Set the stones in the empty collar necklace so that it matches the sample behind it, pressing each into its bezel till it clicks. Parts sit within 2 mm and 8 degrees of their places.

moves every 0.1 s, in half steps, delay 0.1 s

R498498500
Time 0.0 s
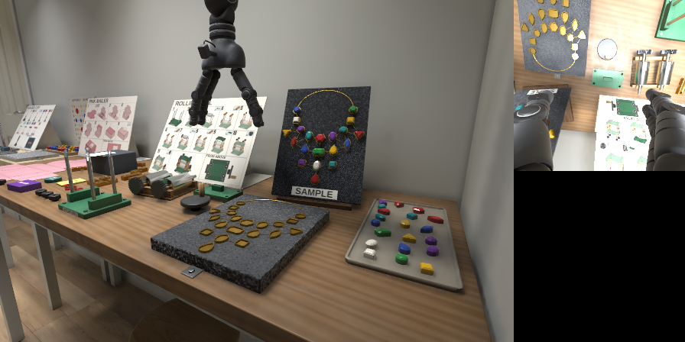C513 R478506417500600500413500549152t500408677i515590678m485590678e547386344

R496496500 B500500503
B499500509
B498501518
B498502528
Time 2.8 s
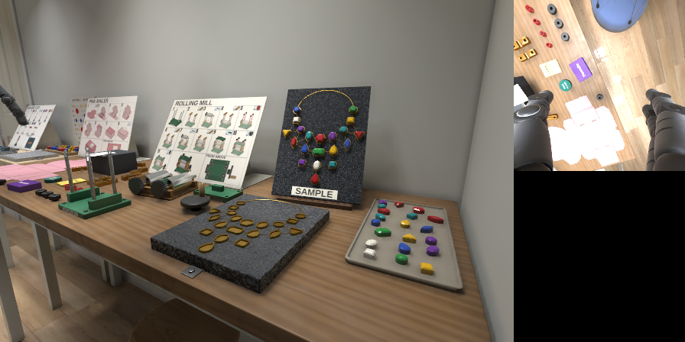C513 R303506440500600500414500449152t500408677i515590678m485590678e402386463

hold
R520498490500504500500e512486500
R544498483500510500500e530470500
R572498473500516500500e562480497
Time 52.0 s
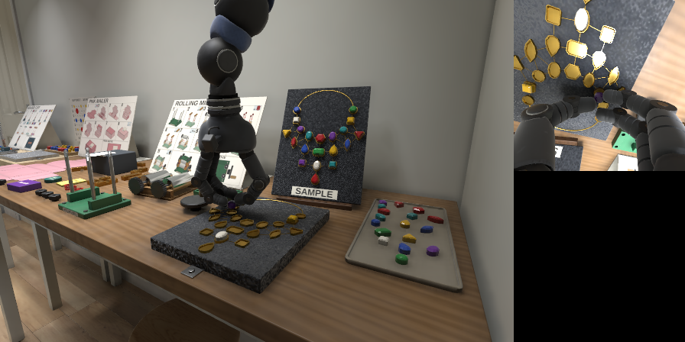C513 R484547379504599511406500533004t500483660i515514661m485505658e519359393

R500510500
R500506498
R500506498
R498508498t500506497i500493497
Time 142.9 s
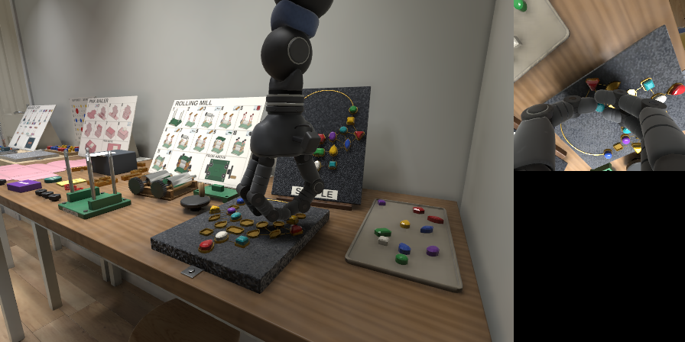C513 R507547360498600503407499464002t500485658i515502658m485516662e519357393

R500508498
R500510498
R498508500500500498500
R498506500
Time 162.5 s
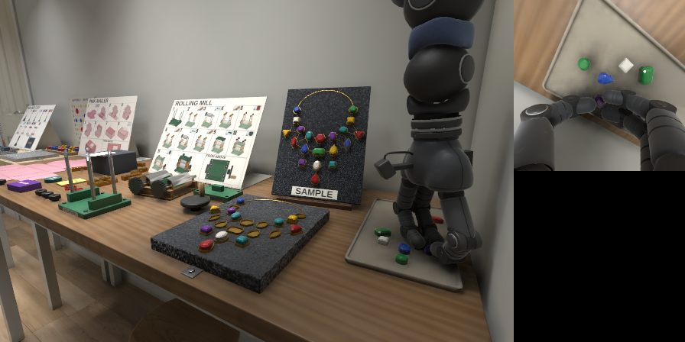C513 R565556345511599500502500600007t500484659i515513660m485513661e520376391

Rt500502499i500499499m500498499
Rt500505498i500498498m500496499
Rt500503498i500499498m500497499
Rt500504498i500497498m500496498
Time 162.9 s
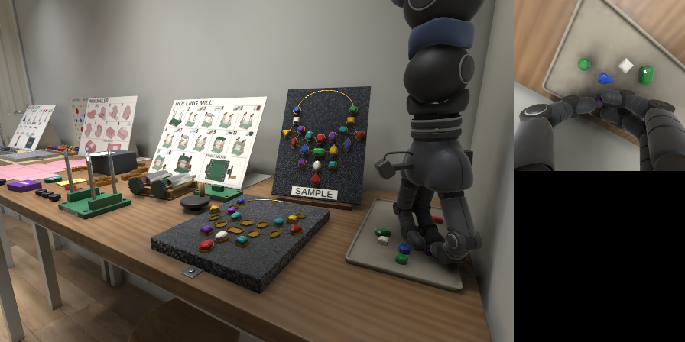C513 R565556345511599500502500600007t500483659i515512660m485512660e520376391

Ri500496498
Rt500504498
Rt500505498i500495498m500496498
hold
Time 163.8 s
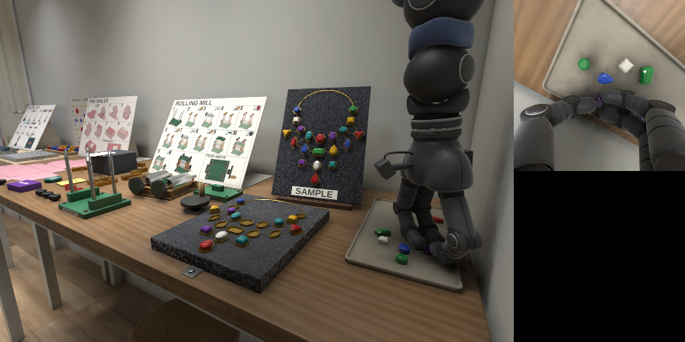C513 R565556345511599500502500600006t500484659i515513660m485511660e520376391

Rt500506497
Rm500495498
R498488500
R496476500500498500500
R478468504500492500500
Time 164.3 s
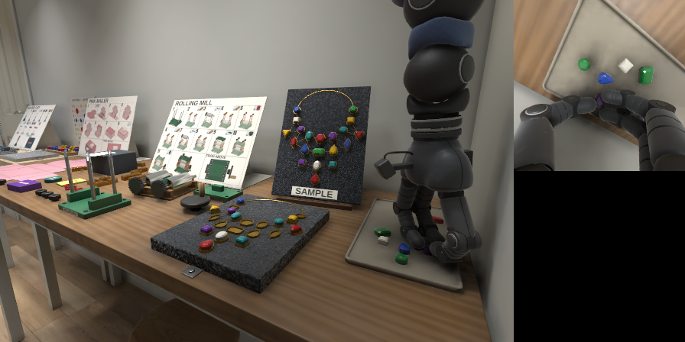C513 R565555345511599500502500600005t500484659i515513660m485510660e520375391

R454466511500486500500
R428466519500478500500
R406470523500472500500e500448496
R394480528500466500500
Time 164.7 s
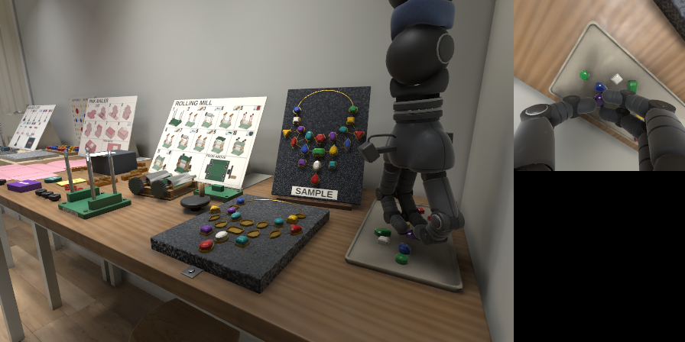C513 R556549348511599501492500600005t500484658i515513661m485510660e520366392

R388492532500464500500
R388498528500464500500
R388500528500464502500
R386500528500464502500
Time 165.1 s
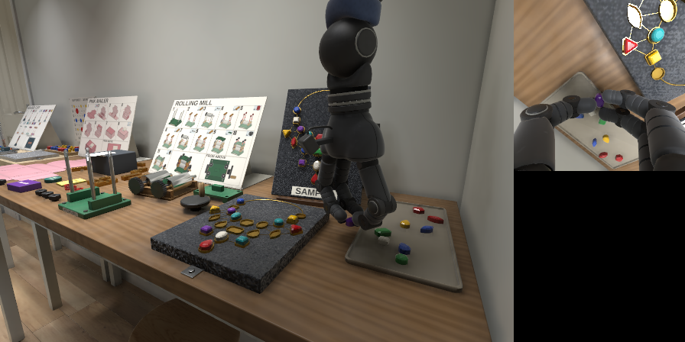C513 R533546354511599504467500594005t500484658i515513661m485510660e520358391

R388500528500464502500
R398498527500468500500
R414500523500474500500
R436502515500480502500
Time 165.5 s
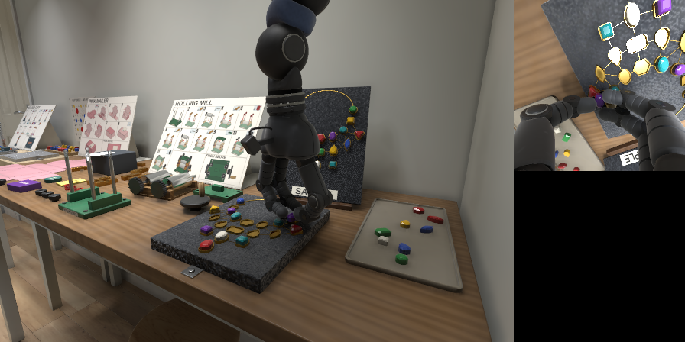C513 R510547360510599507444500583005t500484658i515513661m485510660e520358391

R456502509500486502500
R476500506500492500500
R486498502500496500500
hold
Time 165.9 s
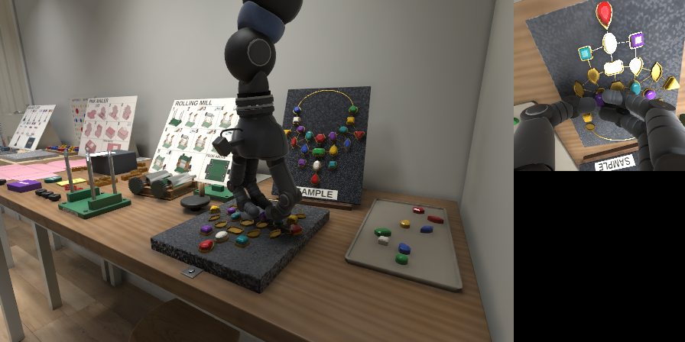C513 R500547362509599507435500576005t500484659i515513661m485510660e520360392

hold
hold
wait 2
R498504500
R498510502i500493496m500497498
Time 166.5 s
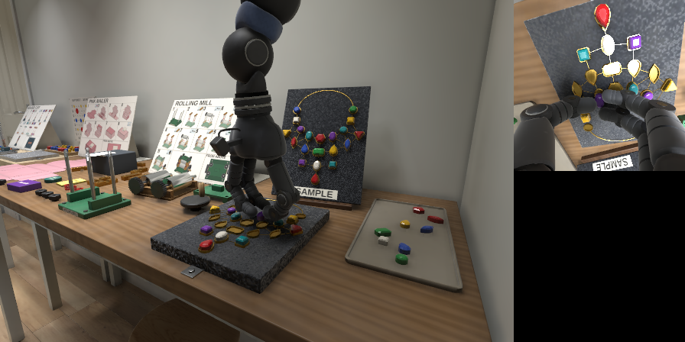C513 R499547362508599507434500575005t500484659i515513661m485510660e520360392

R498510500
R498508500
R498508498
R498506498t500505498i500494497m500498499
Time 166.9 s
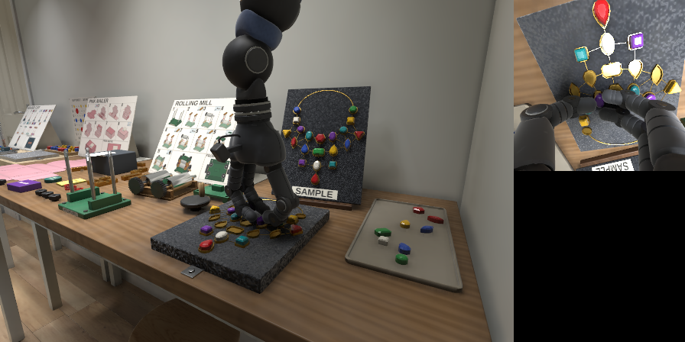C513 R499550363508599507434500575005t500484659i515513661m485510660e520362392

Rt500502499i500498499m500499500
Rt500499500i500501501m500502501
R498500500t500498500i500503500m500503501
Rt500496500i500504500m500505500
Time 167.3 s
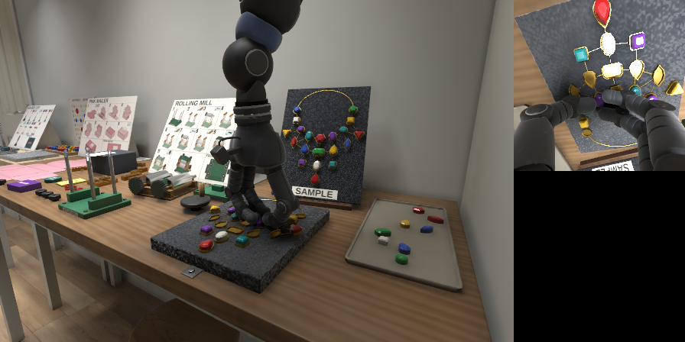C513 R499550363508599507434500575005t500484659i515513661m485510659e520363392

Rt500495500i500506500m500506500
Rt500493500i500508500m500509500
Rt500497500i500508500
Ri500507500
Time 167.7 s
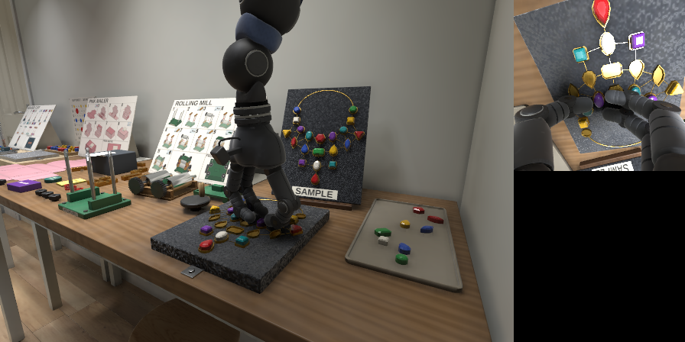C513 R499551363508599507434500575018t500477659i515519660m485517660e520363392

hold
Ri500504501m500501500
hold
Ri500502501
Ri500501501
Ri500500501
R498498498500500500500
R498486500500498508500i500499501
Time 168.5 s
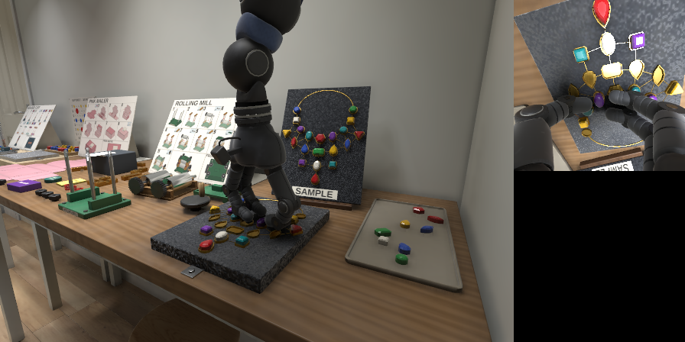C513 R499551363508599508434500575022t500477659i515523660m485521660e520363392

R496476504500498516500
R486478514502500520500i500498500
R474490524502500518500
R478502516500500512500
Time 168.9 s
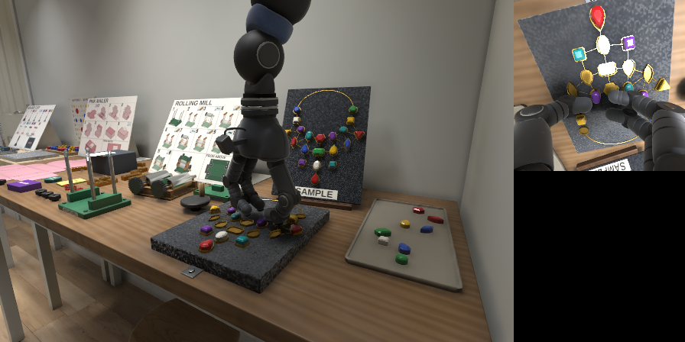C513 R497547365499600508434493575022t500477659i515523661m485521660e520359392

R492508506i500499499
R498512500
R498514500
R498516500
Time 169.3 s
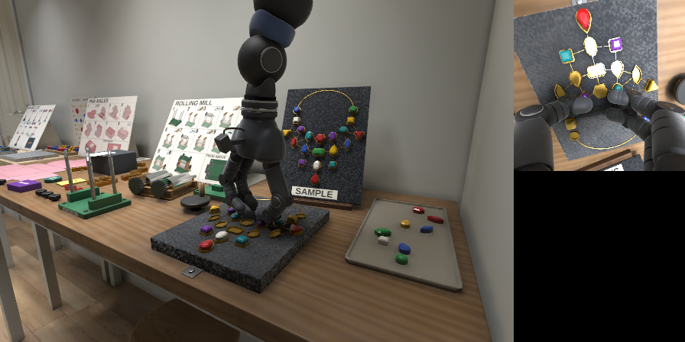C513 R495549367494600507434490575020t500478657i515521660m485521660e520359392

R498516500t500498503
Rt500497504
Rt500496506
Rt500495507
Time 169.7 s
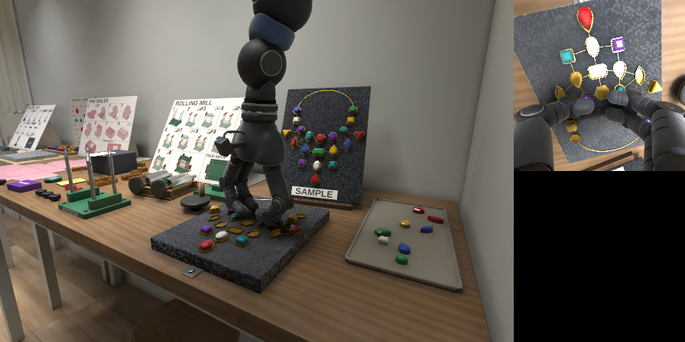C513 R495550366494600507434491575018t500481654i515521660m485521660e520360392

Rt500494507
R496508504t500493508
R496498504496500496500t500493509
R498486504490502492500t500494506
R518484502490508492500t500498502i500499500
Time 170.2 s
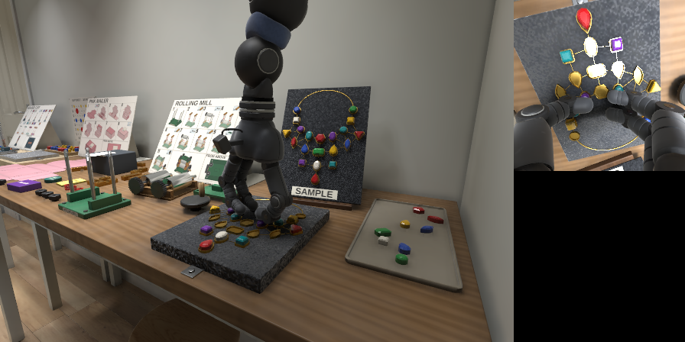C513 R495549367496600504434495575020t500478659i515521660m485521660e520359392

R542486499494518494500
R572488495498532496500t500502498
R594492491500542496500
R606496492502548498500t500501499e504496492
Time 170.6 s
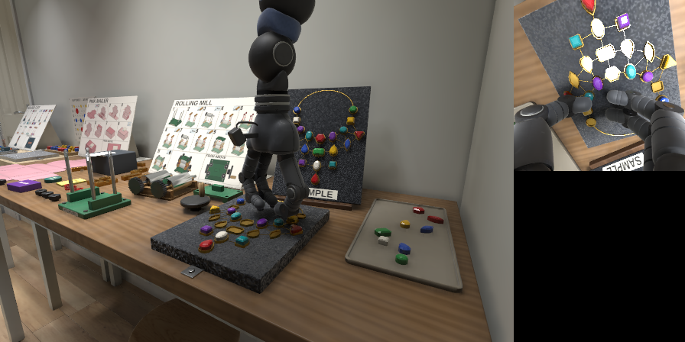C513 R506547366501600500448500586021t500477660i515520660m485521660e519354391

R612498494502550498500
R614498496502550496500
R614496494500550496500
R612496494500550496500
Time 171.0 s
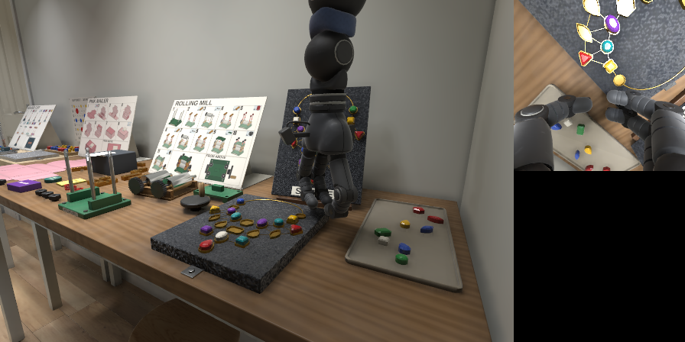C513 R530547366502600501483500599021t500478659i515520660m485521660e520353390

R614496492500552496500
R610498494502550496500
R610496496502548496500
R600498495500546496500
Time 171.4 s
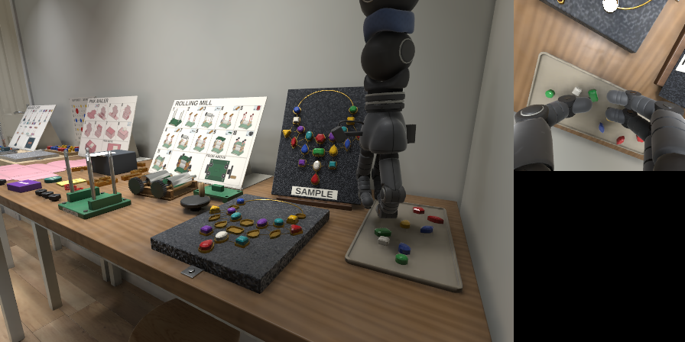C513 R555547365504600499521500598021t500478659i515520660m485521660e520356390

R584502495500538496500
R562508497500528498500
R542510497500520498500
R522508498500512498500
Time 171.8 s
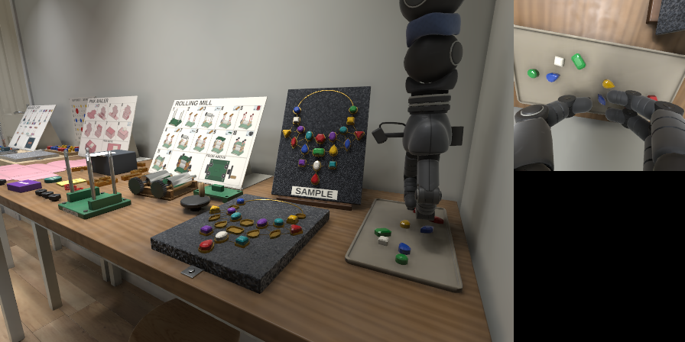C513 R572548364504600498545500589021t500478659i515520660m485521660e521363390

R512502498
hold
R498498498500500498500
hold
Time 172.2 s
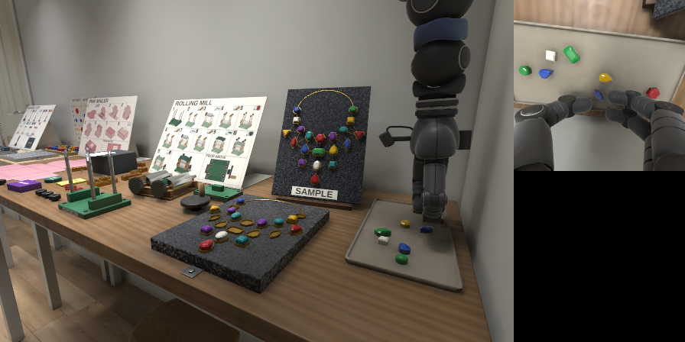C513 R574549364505600497548500588021t500478659i515520660m485521660e521366391

hold
hold
R498504500
R498512500500498500500
R498518500500496500500
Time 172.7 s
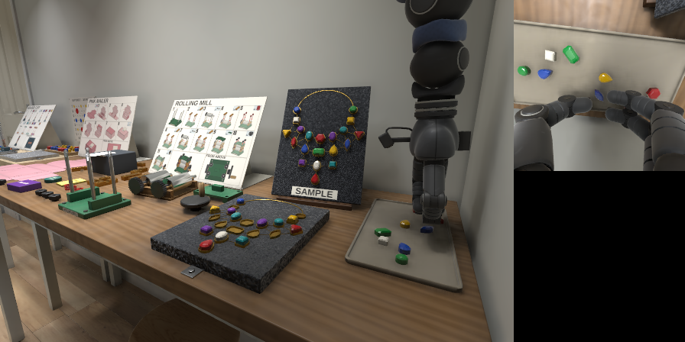C513 R574550364505600497548500588021t500478659i515520660m485521660e521367391

R498518500
R498516500
R498512498
R498508498
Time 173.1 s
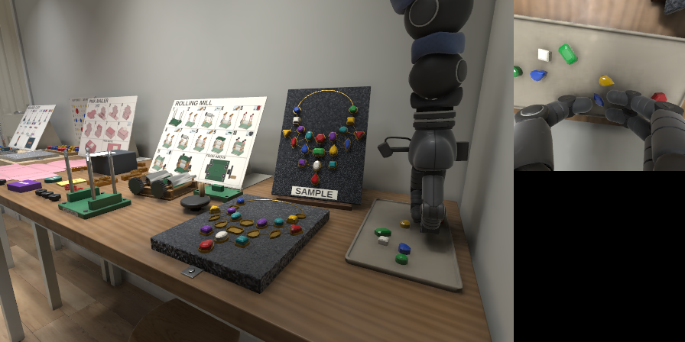C513 R574555364505600497547500588021t500478659i515520660m485521660e520371391

R498504500
hold
hold
Rt500504500i500496500m500496500
Rt500505500i500495500m500495500
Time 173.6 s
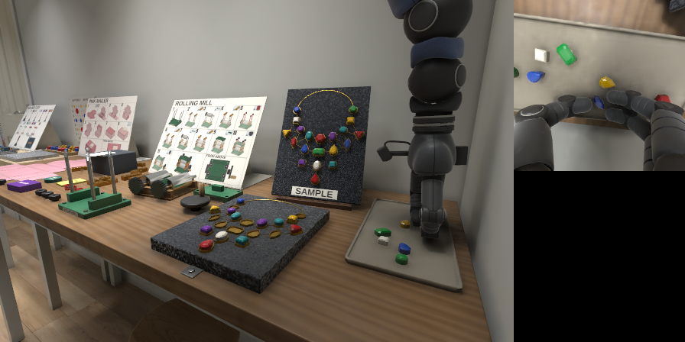C513 R574556364505600497547500588020t500478659i515520660m485521660e520373391

hold
Rt500504500i500495500m500495500
Rt500503500i500495500m500495500
Rt500503500m500495500
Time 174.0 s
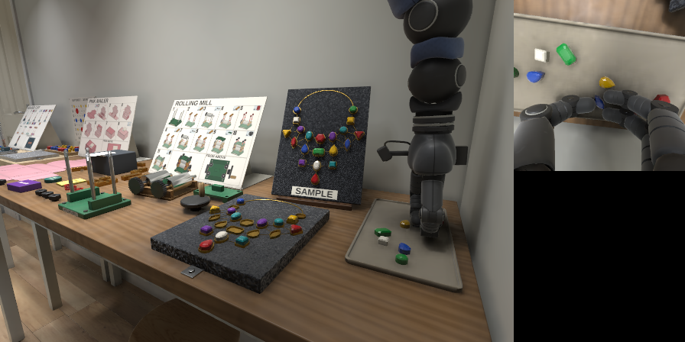C513 R574556364505600497547500588009t500483659i515515660m485515660e520373391

Rt500504500i500495500m500495500
Rt500504500i500495500m500495500
Rt500500499i500500501m500499500
Rt500502498i500498498m500498498
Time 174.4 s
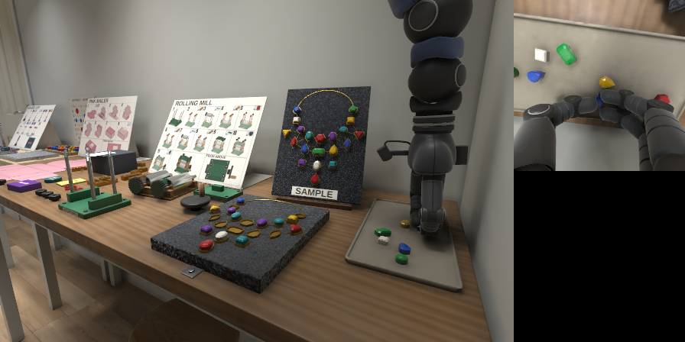C513 R574556364506600497547500588003t500486660i515511661m485511661e520373391

Rt500504496i500497497m500496497
Rt500506496i500495496m500495496
hold
Rt500506497i500494497m500494497
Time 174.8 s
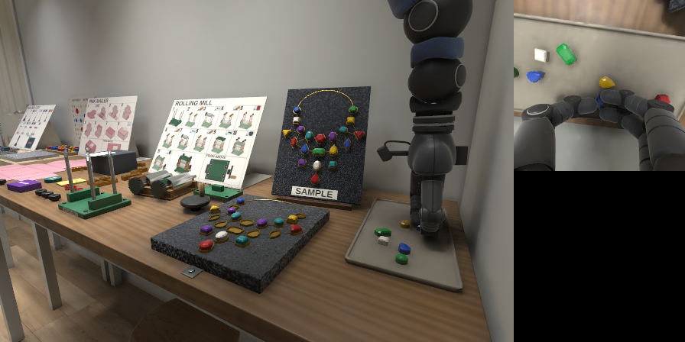C513 R574556364505600497547500588003t500486658i515511660m485511660e520373391

hold
hold
hold
hold
hold
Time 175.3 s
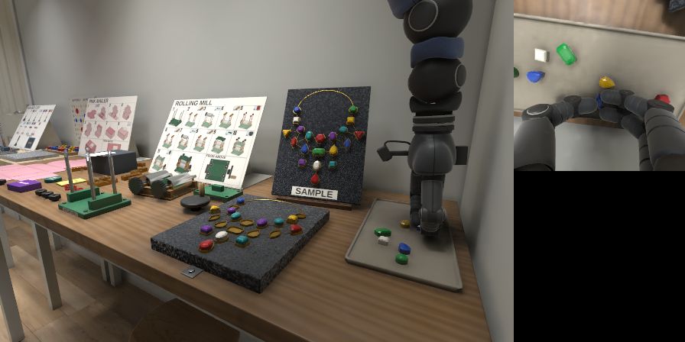C513 R574556364506600497547500588003t500486658i515511660m485511660e520373391

R498486498
R494474498500498500500
R478466496500488500500
R450468491500474500500
R422466487500458500500
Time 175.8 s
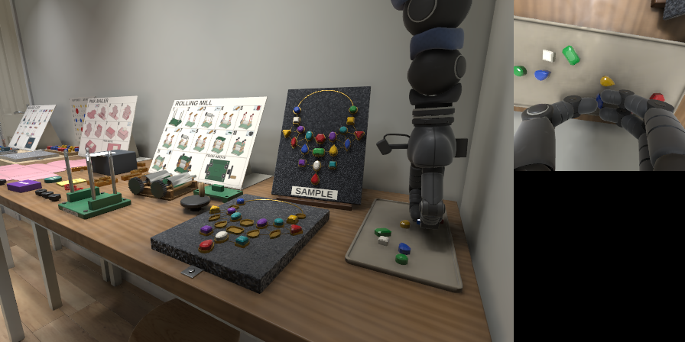C513 R572552364506600498543500590003t500486658i515511660m485511660e521368391

R400470485500446500500
R386482482500438500500e500468496
R378494482498434502500e502486496
R376500482498434502500
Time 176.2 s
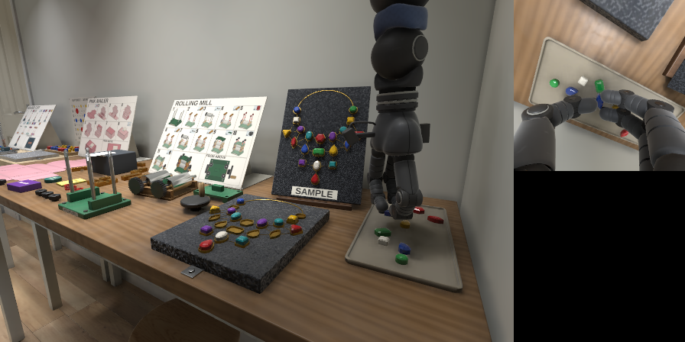C513 R553546361507600500508499600003t500486658i515511660m485511660e520357390

R378500482500434502500
R378498482500434502500
R382498482500436500500
R392498482500442500500
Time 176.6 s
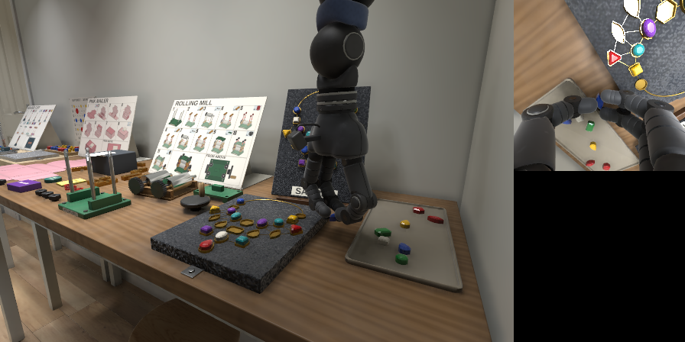C513 R527547357506600503459500591003t500486658i515511660m485511660e520356390

R408500485500450502500
R430502489500462502500
R452502493500474500500
R472500496500486500500
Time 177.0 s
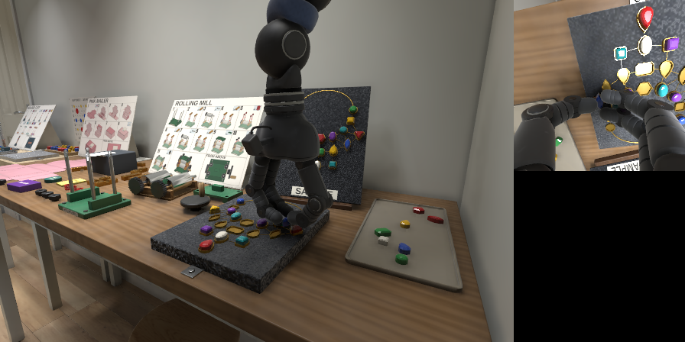C513 R508547354505600505429500570003t500486658i515511660m485511660e520360391

R486498496500494502500
R494498498500498502500
hold
R498498498t500505498i500493496m500493496
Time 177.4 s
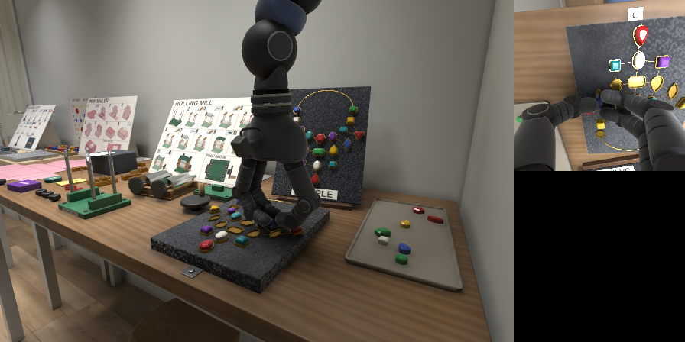C513 R504547353504600505424500565003t500486658i515511660m485511660e520361391

hold
hold
hold
R498504498500496500500
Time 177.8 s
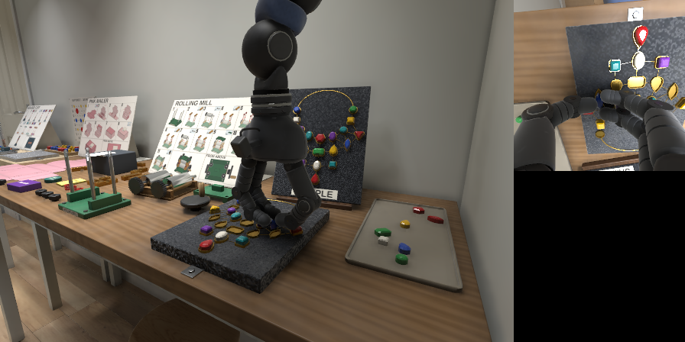C513 R504547353504600505424500565003t500485659i515511660m485511660e520361391

R498510498500492500500
R498510498500492498500
R498508498
R498506498
